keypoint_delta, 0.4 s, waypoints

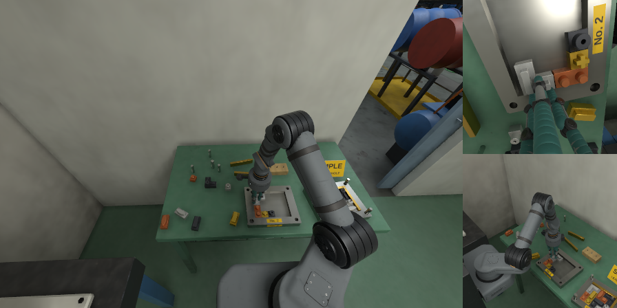R 121 826 489, -1 100 1, 54 1 -84, 22. Base. Camera 1696, 0 72 70, 100 0 0

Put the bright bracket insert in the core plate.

R500500500492500513508500487 B500500500
